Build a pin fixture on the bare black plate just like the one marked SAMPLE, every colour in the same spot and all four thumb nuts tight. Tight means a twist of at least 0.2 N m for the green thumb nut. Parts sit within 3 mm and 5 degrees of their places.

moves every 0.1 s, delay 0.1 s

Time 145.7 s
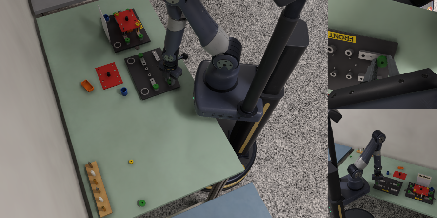C560 R512819477501600500571499429025e514676477

R500500500500555500500
R500500500500551500500
R500500500500532501500
hold
hold
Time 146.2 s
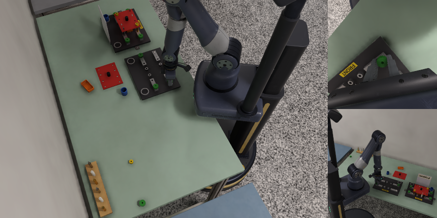C560 R512819477501600500498500400025e514676477

R500500500500500500500
hold
hold
R500500500500500500510
R500500500500500500508
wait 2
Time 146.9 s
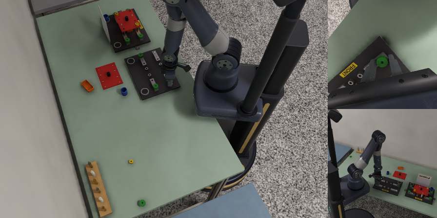C560 R512819477501600500498500400033e514676477

R501500500500496500500
R501500500500477500500
R501500500500456500500
R501499500500447500500
R500499500500445500500
